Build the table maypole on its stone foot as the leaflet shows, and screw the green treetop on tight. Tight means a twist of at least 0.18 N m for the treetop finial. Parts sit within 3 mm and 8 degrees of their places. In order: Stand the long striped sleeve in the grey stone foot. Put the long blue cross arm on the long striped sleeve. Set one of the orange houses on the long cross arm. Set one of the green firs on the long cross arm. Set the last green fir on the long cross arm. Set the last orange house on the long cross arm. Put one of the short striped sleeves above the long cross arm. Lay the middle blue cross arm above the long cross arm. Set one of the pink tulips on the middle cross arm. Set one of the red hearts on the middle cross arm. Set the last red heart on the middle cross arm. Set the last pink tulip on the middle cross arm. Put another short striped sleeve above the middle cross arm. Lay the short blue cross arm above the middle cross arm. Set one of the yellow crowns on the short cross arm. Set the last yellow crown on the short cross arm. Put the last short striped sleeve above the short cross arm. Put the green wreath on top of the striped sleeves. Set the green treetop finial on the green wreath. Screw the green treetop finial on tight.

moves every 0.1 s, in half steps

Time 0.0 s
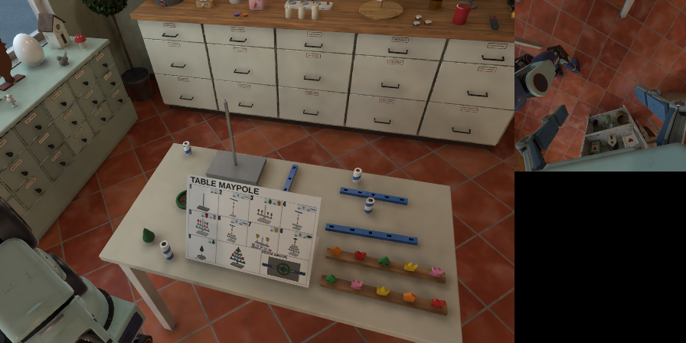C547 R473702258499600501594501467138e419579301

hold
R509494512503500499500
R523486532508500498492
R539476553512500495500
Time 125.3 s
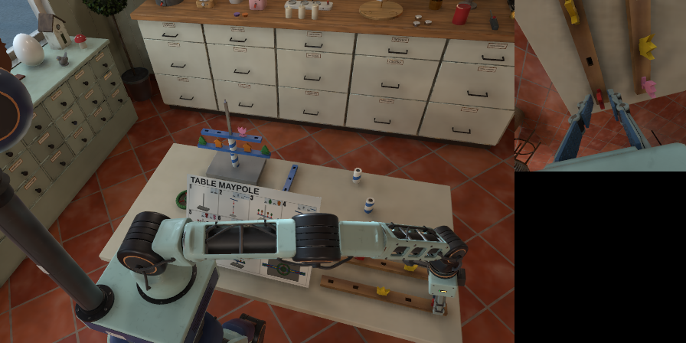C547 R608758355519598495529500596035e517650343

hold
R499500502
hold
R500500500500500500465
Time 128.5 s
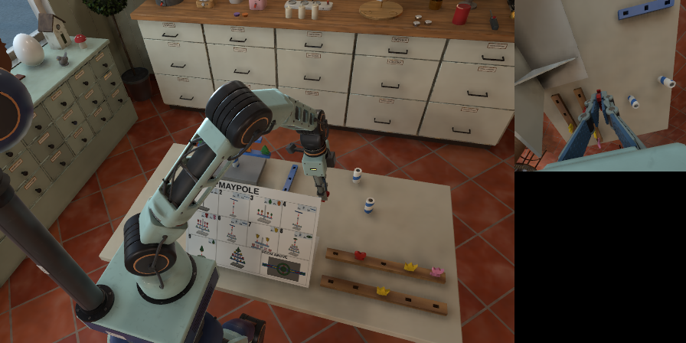C547 R533721431516599494529501596007e485599375

R414482563
R414482563498498499500
R414482561
R414482561501500498500
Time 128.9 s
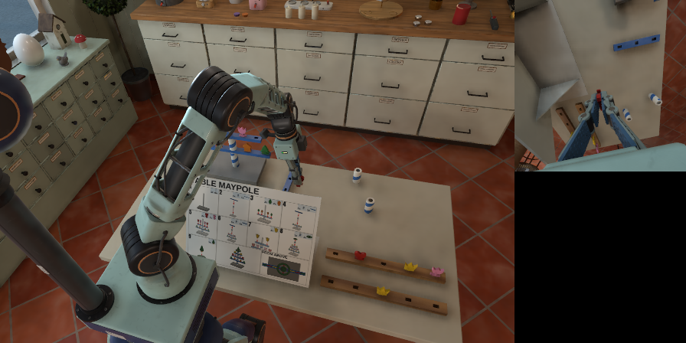C547 R514717445518598494529501596007e477595383

R411482561
R414482561500500500500
R413482562e478502534
R413482562498498499500e477506535
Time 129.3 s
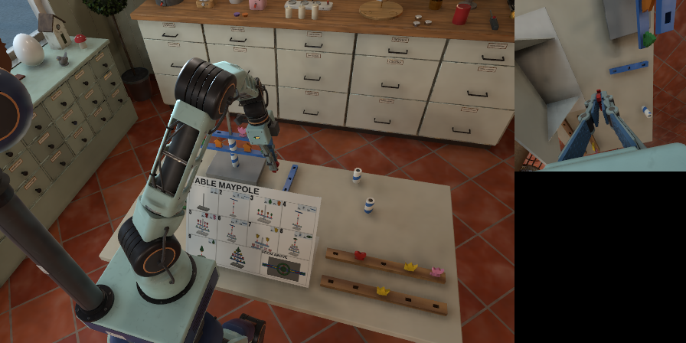C547 R497714456518598494529501596007e470594390

R414482561e473506538
R410480563e472508539
R413482562e474510540
R414482561e473514542
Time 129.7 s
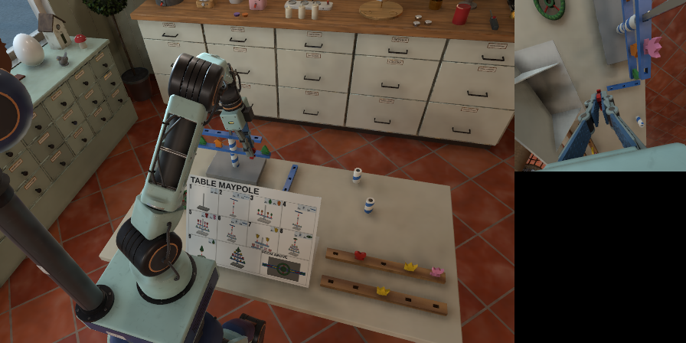C547 R478710470519598493528501596007e464596399

R414482563e472516544
R413482565501500498500e470522547
R417482567
R417482570
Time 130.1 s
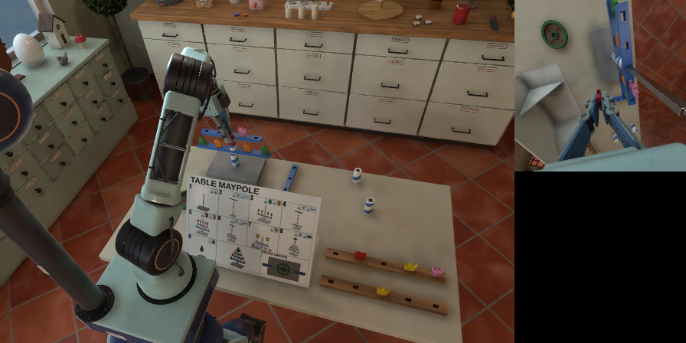C547 R458705486520598493528501596007e458601409

R421484572
R425486577
R429486581
R434488582
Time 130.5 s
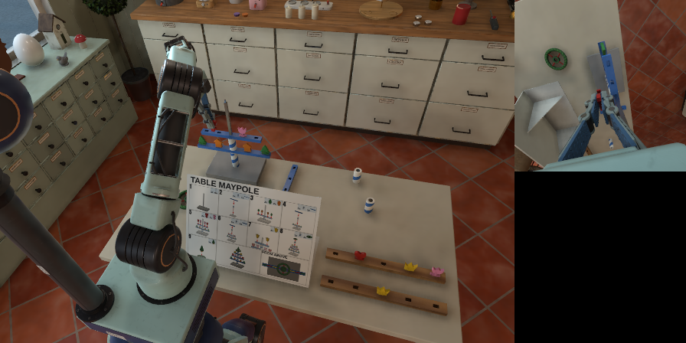C547 R441702503520598493528502596007e449611423

R446504573502500501500
R459522557
R478536534
R494540510
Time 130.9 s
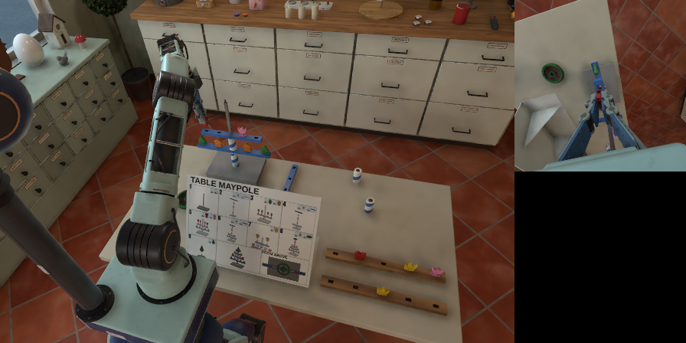C547 R434707513520598493528501596007e440624433

R502528501
hold
hold
hold
R499504497
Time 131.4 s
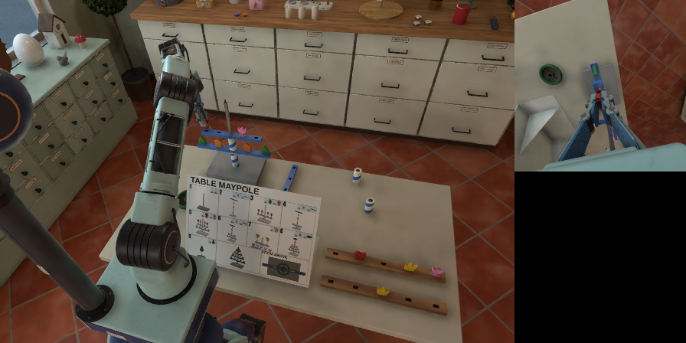C547 R434710513520598493528501596007e441625433

R499510497501502498500
R500514500
R499516502
R500518500
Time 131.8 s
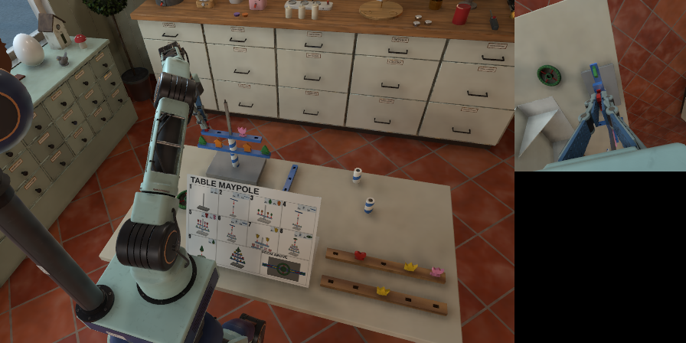C547 R434713513520598494529500596007e441625434

R500518500
hold
hold
hold
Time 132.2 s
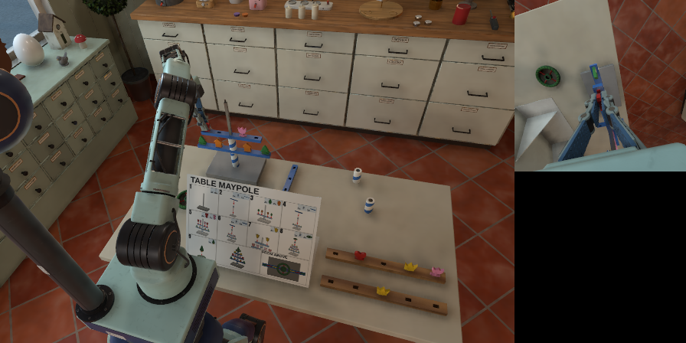C547 R434715513520598494529500596007e441626434

R500500500500500500519
hold
hold
hold
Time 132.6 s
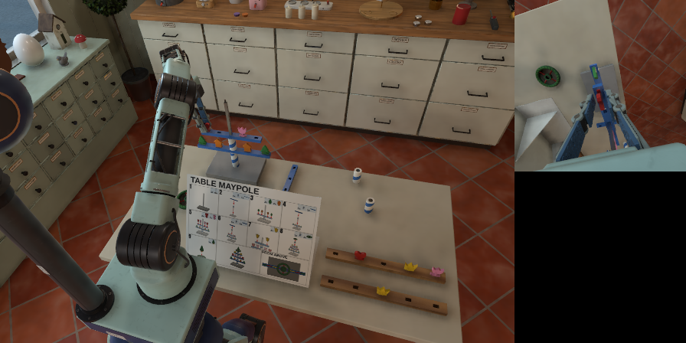C547 R434715513520598494529500596026e441626434

R498496499
R496478500
R490456501
R488446505
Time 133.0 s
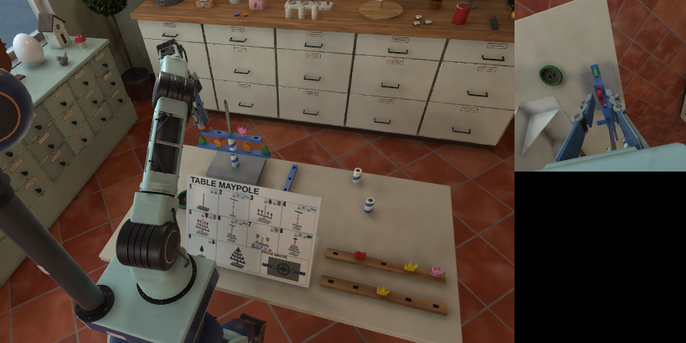C547 R433708513520598494529500596026e440624433

R491454504
R495474501
hold
R500500500
hold
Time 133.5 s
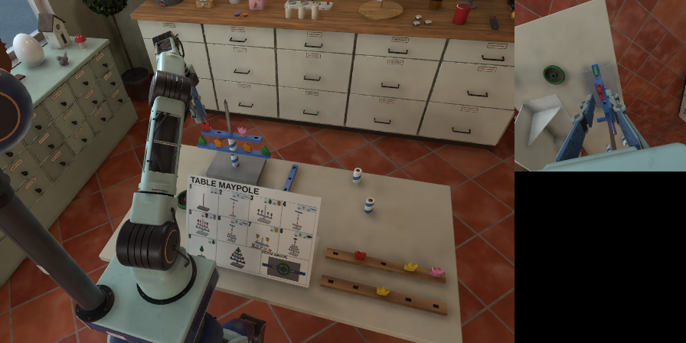C547 R432703513520598494529500596026e438623433

R502500497
R510496483500508500500
R521490464498520499500e526472480
R531488446498530499500
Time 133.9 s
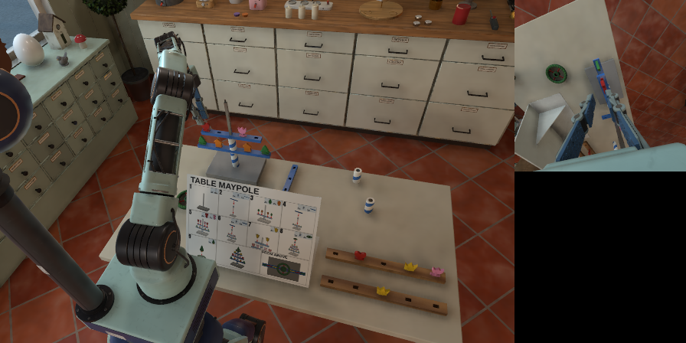C547 R435702508520598491539500592026e441620431

R536492435498536499500
R539496433498536499500
R542502432497538498500
R546506434497538498500
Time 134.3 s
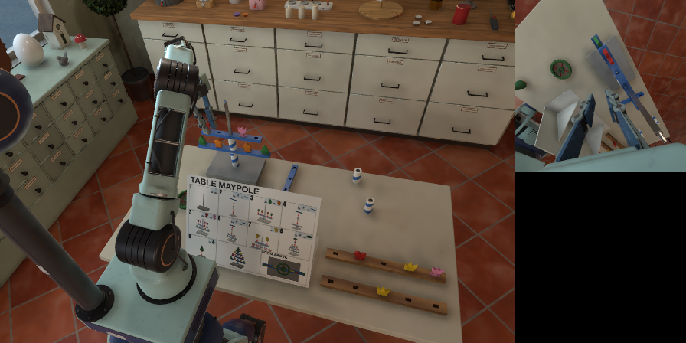C547 R442702495519597486560500580026e447609422

R547510439498538499500
R549512443497538501500
R553514445496538500500
R555516449497536498500
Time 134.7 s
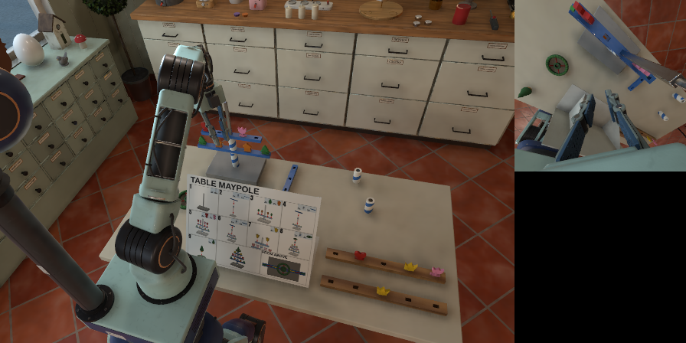C547 R455705481514597479582501557026e452604415

R556516452498536499503
R558516453497538501500
R560518454497538498500
R558520455497536498500e531500483
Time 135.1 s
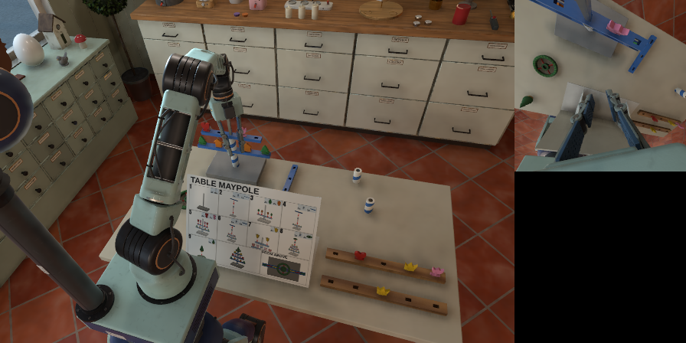C547 R466708471509596475594501534029e457601410

R560520456496536500500
R563520456497538501500
R562520457498538499500
R560520456498538499500
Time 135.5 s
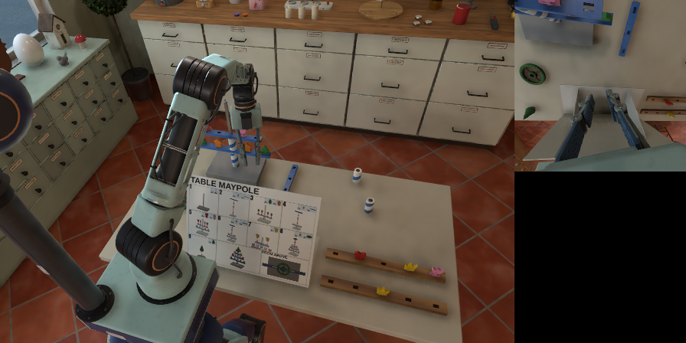C547 R481713461500596471600500503029e464602406

R562522457497538501503
R563522460497536501500
R564520458497536501500
R562520457497538501500
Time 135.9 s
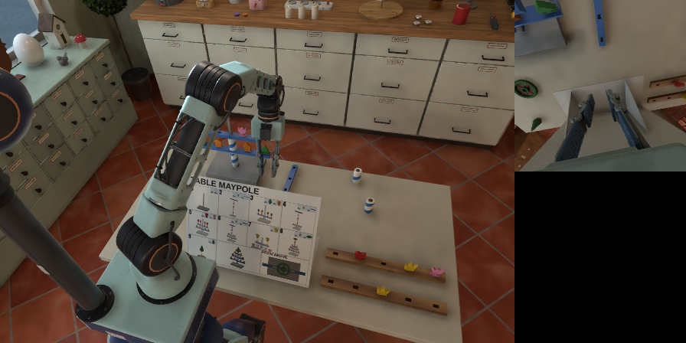C547 R494717451491595470597501475032e471603403

R564522458497538501504
R564522458497538501500
R561520459498536499500
R562520457498536499500
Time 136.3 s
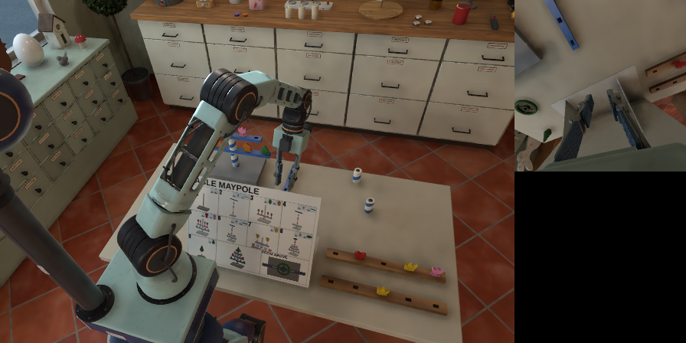C547 R506722444484595472588501452033e479607401

R564520458497538501500
R564522458497538501500
R562522457497536501500
R562520457499538502500e545526475
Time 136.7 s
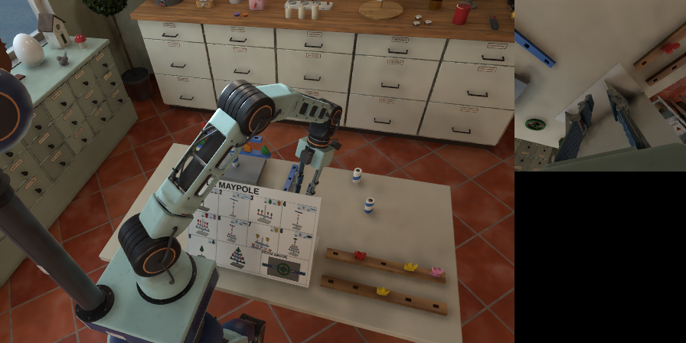C547 R521727433474594477568500426033e487612397

R562520457499538502500
R560522456499536502500
R558522455499536502500
R558520453499538502500
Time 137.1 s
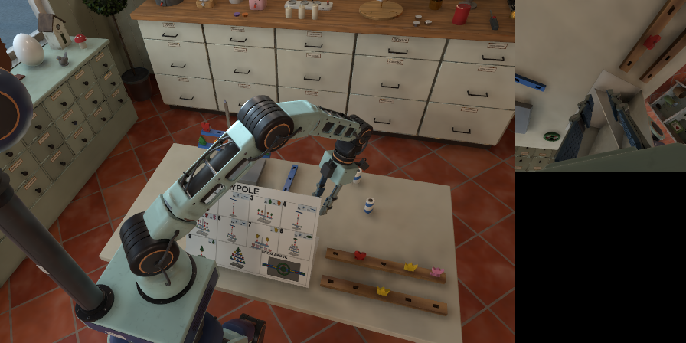C547 R535731423467593484544500410033e496618392

R557520450499538502500
R555522449499536502500
R553522450499536502500
R551522449499538502500
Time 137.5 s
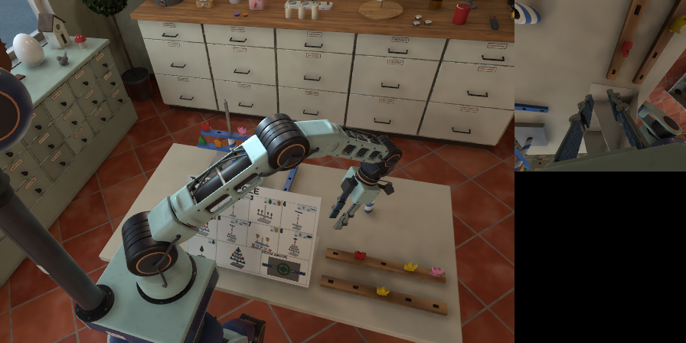C547 R546736412462592493517500401033e504626385

R551522449499538502500
R550524446501538503500
R549526448501538503500
R549530448500538500500
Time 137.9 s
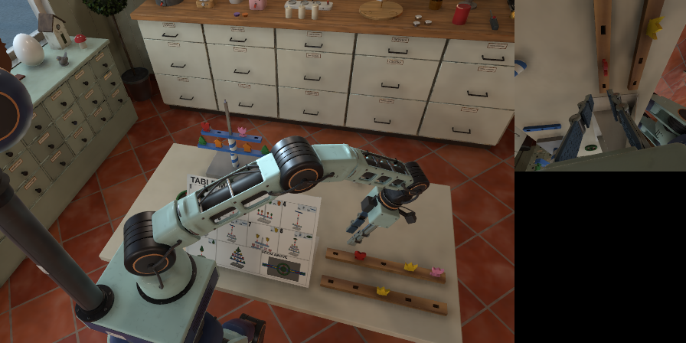C547 R556741402459591503491500400033e511634377

R545534455500534500500
R532548465500526500500
R518562481502516501500
R509562493
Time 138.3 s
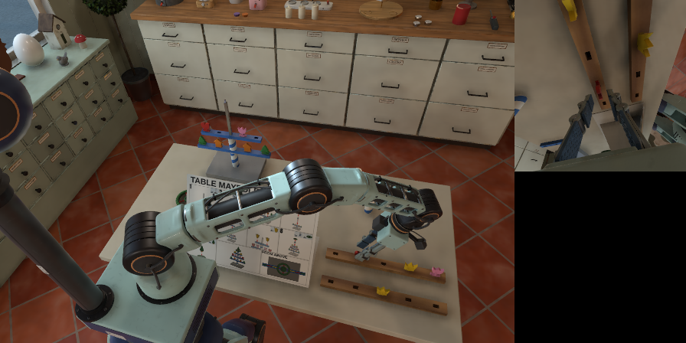C547 R563753395460591512471500404033e515645371

R503550499
R500528500
hold
hold
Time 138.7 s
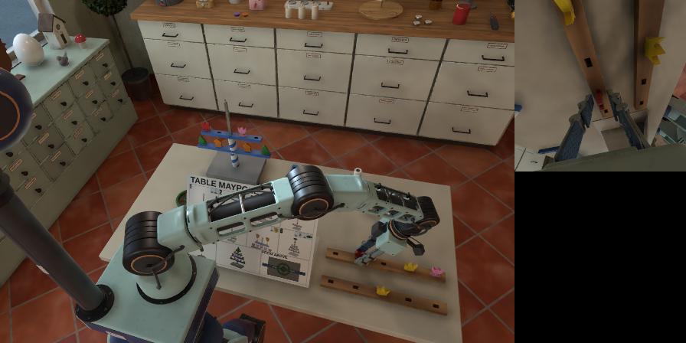C547 R563758395460591512471500404033e517650371

hold
R500500500500500500467
hold
hold
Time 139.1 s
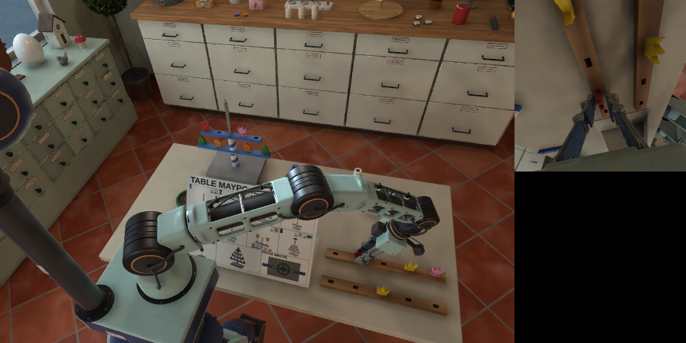C547 R563758394460591512471500404017e516650371

hold
hold
hold
R500496500
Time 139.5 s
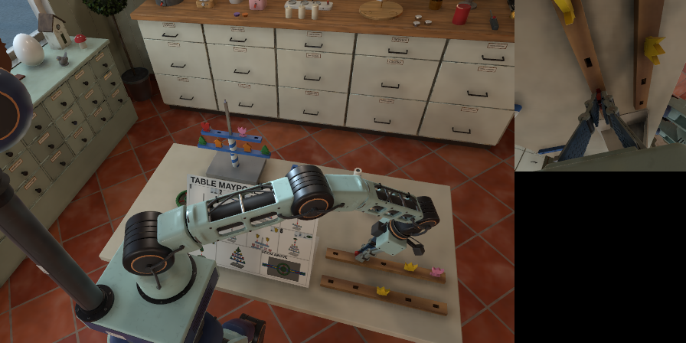C547 R563758394460591512471500404007e516650371

R500478500
R497458505
R479444527
R461442551
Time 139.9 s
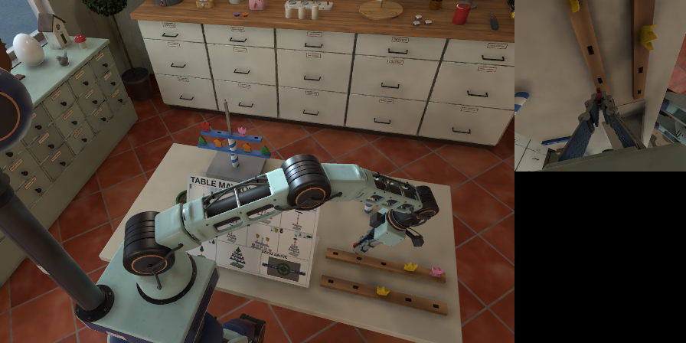C547 R560748398460591512471500404007e514642372

R446448568497500501500
R437454579
R436460581e467446529
R435460583
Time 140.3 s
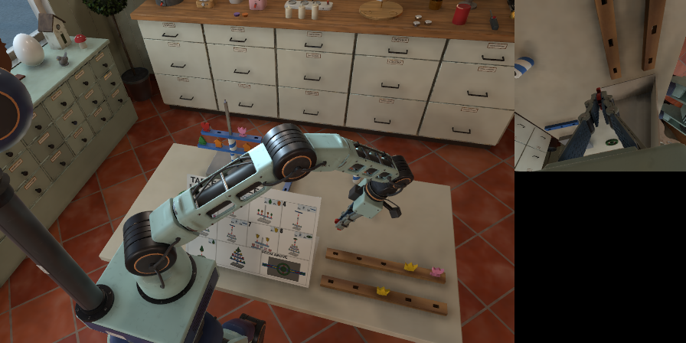C547 R547739415461591511471499404007e507628379

R435460583
R435460583
R436462581
R436462581
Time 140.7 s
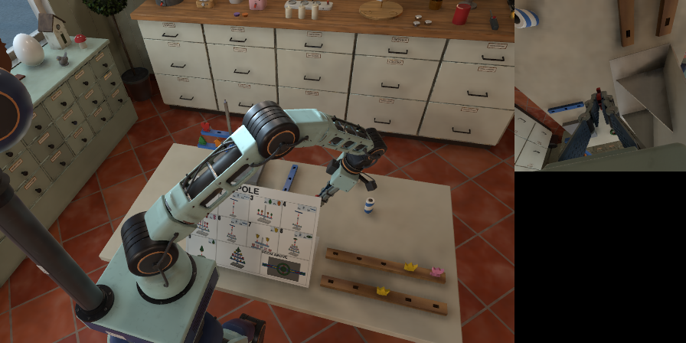C547 R533730433460591511471499404007e499618387

R435462583
R438462582
R435462583
R435462583
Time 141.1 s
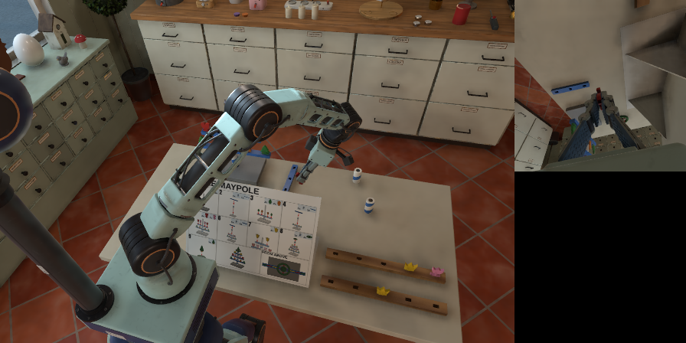C547 R519722451460591511471499404007e490613394

R437460584
R436460585
R434460584
R436462581
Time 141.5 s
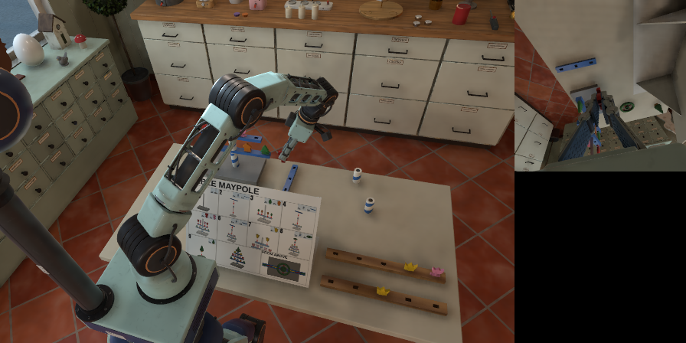C547 R507714467460591511471499404007e482610401

R435460583
R436462581
R436462581502500501500
R436466581
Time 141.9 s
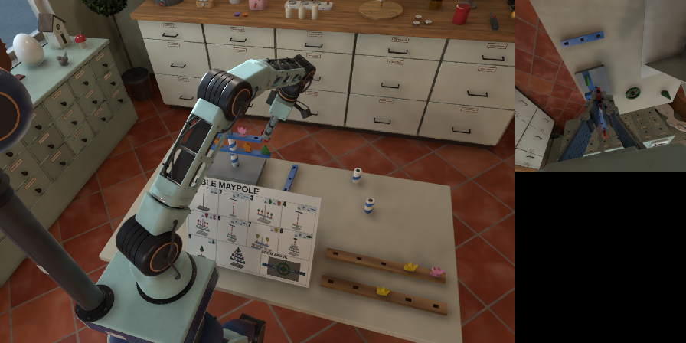C547 R493706485461591511471499404007e475611409

R443480573
R453502561
R476526533
R494538510
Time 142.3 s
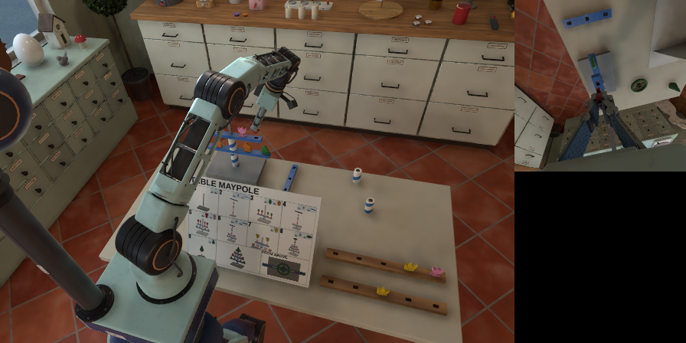C547 R484707498460591511471499404007e471616416

R500526500
R501510498
hold
hold
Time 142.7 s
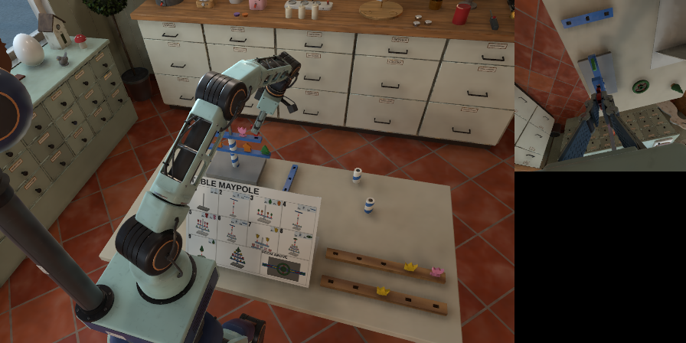C547 R484709498460591511471499404007e472617416

R500504500
R501510498
R501516498
R500518500
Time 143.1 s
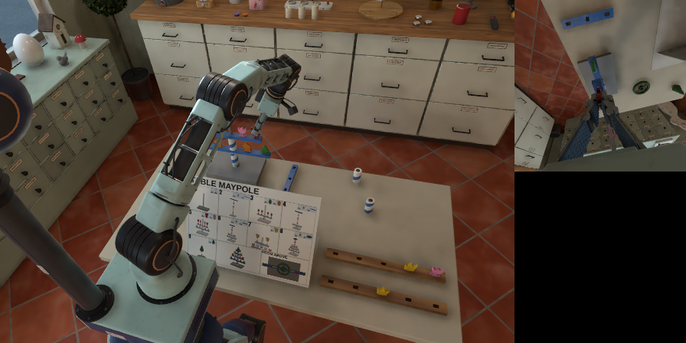C547 R484712498460591511471499404007e472617417

R500518500
R500516500
R500510500
hold
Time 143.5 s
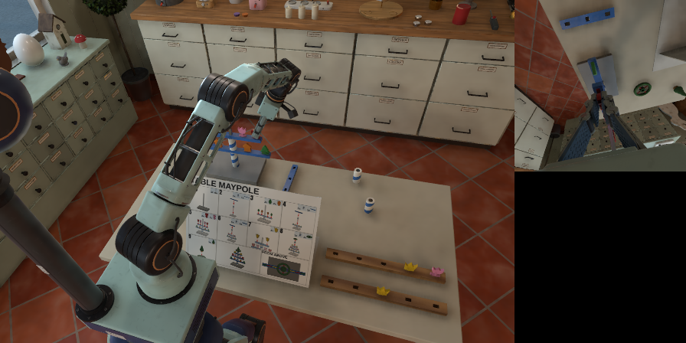C547 R484715498460591511471499404007e473618417

hold
hold
R502500501
R502500504500498500519
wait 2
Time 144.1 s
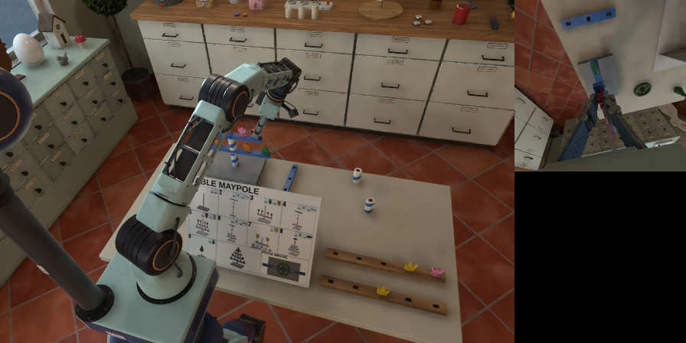C547 R484714498460591511472499404019e473619418

hold
R501496498
R509478496
R516460493
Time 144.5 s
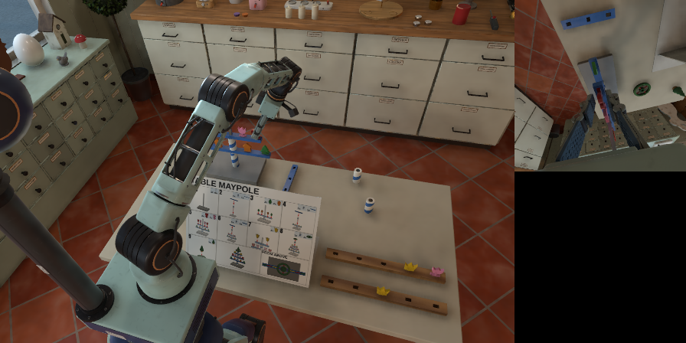C547 R485713498460591511472499404026e473619417

R519452491
R518456492
R511476497
R503492499
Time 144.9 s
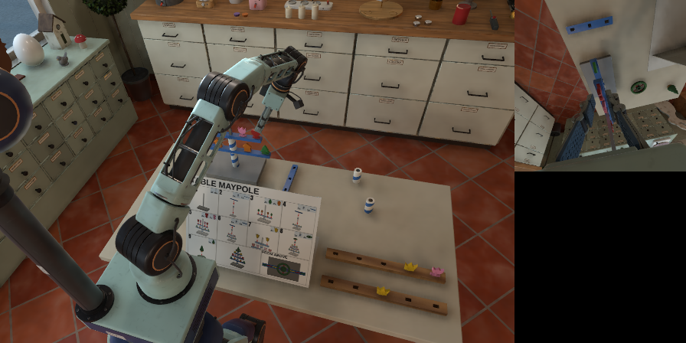C547 R488704496460591511472499404026e473616415

R500500500
hold
R501500498500498500500
R514502487500490500500
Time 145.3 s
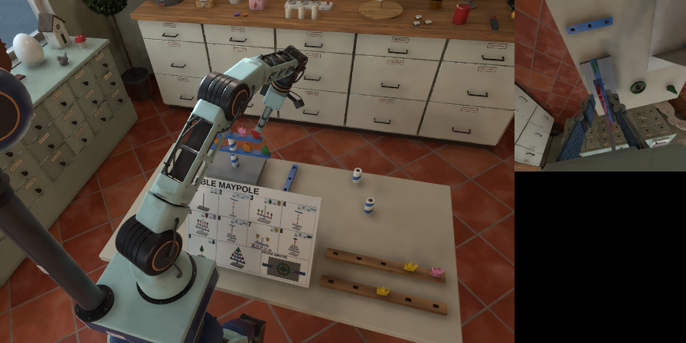C547 R489704496460591511472499404026e473616415

R531504472500480500500
R544508456500472500500
R551508449498466499500
R553510445499462497500e533524491
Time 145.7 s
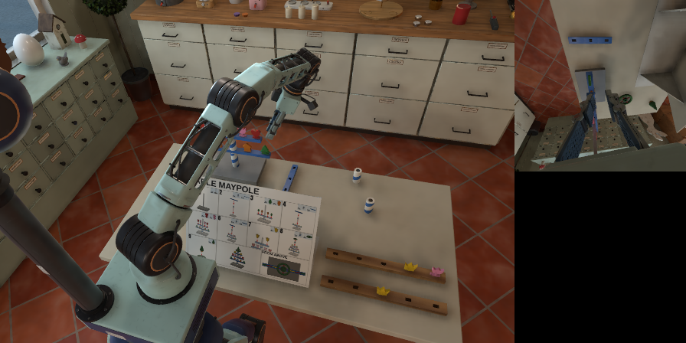C547 R498705486459591501495499400026e478620414

R551514444501462498500
R551514444500462500500
R548516445498462499500
R547516447498462499500
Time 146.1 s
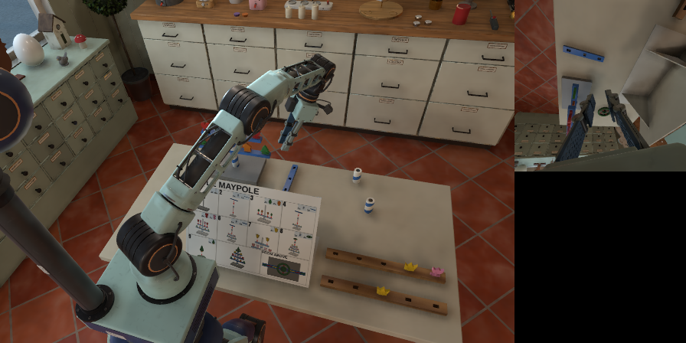C547 R509709474461592490524500403026e484625412

R548516445498462499500
R550518446499462497500
R549518448501464498500
R548518445500462500500
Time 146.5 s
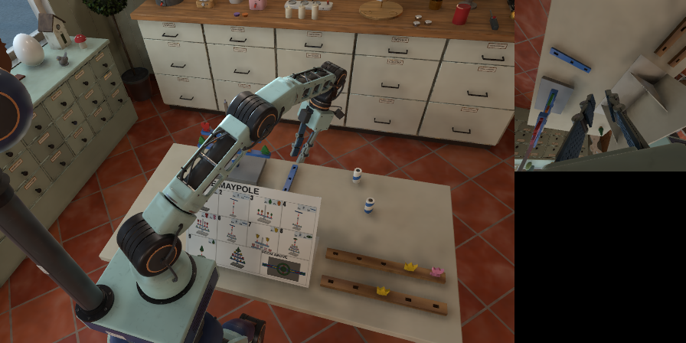C547 R520712462465592481550501413026e488628411

R547516447498462499503
R549518448499462497500
R551518449501462498503
R551516449500464500500
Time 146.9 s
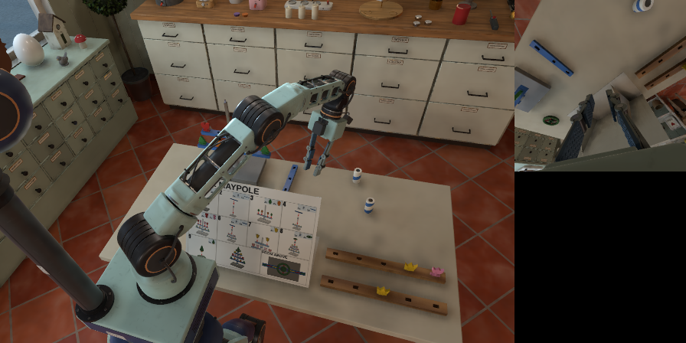C547 R530716452472592473570501429030e491629408

R551516449498464499500
R552518447498462499500
R550518450500462500500
R552518451501462498503
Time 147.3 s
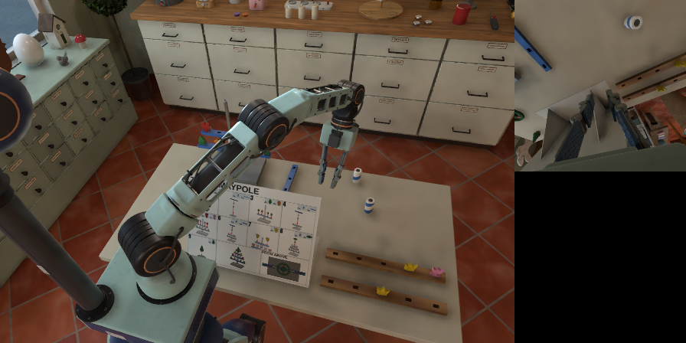C547 R542720439481592465589501455031e494630405

R554516451501462498500
R553514452498462499500
R554518451498462499500
R553518452500464500500
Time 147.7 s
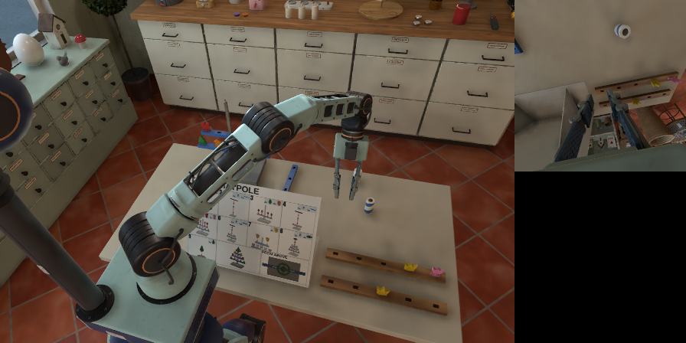C547 R554724429492592462598501482033e497630402

R556516452500462500500
R555516453501462498500
R554518455499462497500
R555516453499462497500
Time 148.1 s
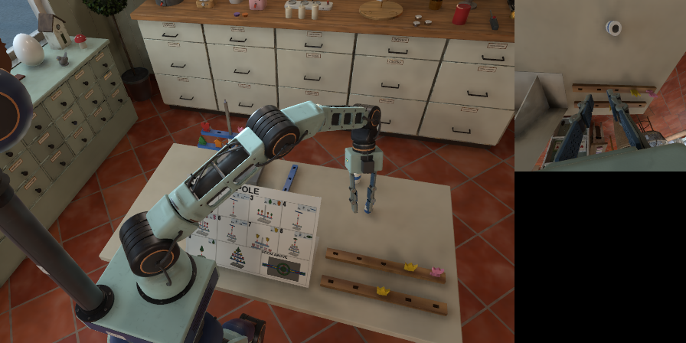C547 R566728418503592461599501510033e499628397

R556516452500462500500e516496468
R555516453500462500500e517496463
R557518454499462497500
R556516456499462497500
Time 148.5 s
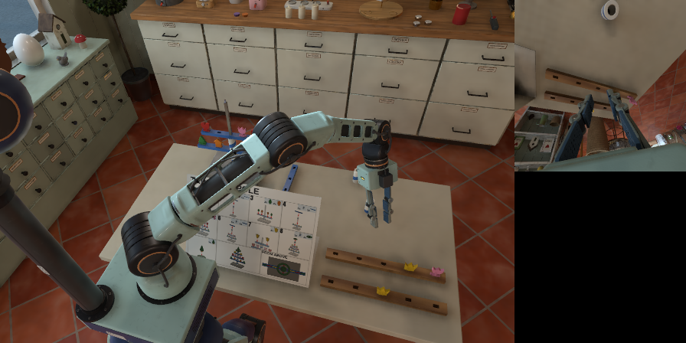C547 R578732408514592463593501538033e503628390

R554514455500464500500
R555516453500462500500
R556520456501462498500
R556518456499462497500
